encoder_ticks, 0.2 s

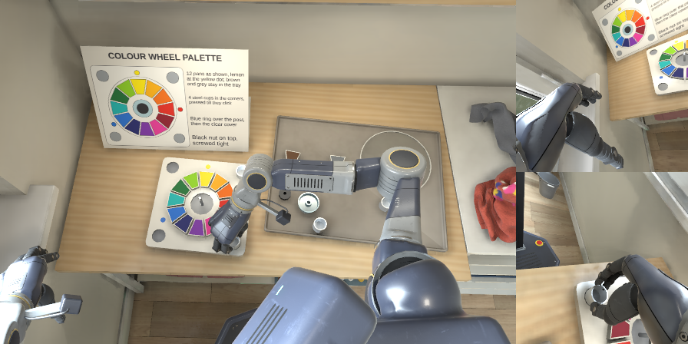R joints 29 68 -97 91 100 -64 -62, 360 9 804, -1 -1 -100, -45 89 0, 26, tips 15 26 124, 24 67 126, 7 67 125, -10 42 56, -22 42 51. L joints -91 -66 145 128 83 -113 20, 316 354 1052, 0 0 -100, -100 0 0, 96, tips 15 12 123, 21 -106 124, 4 -106 125, -13 -107 122, -28 -104 102. Torso joints 527. Base. Camera 70 39 1847, 39 -13 -91, -33 -95 0
2381,2819,944,3086,3187,1323,1346,26,15,26,124,24,67,126,7,67,125,-10,42,56,-22,42,51,1015,1294,3694,3500,2995,759,2270,96,15,12,123,21,-106,124,4,-106,125,-13,-107,122,-28,-104,102,527,0,0,2048

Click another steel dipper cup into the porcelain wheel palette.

2380,2811,939,3079,3181,1327,1340,11,17,42,120,23,58,122,6,59,122,-11,42,56,-21,41,52,1015,1294,3694,3500,2995,759,2270,96,15,12,123,21,-106,124,4,-106,125,-13,-107,122,-28,-104,102,527,0,0,2048
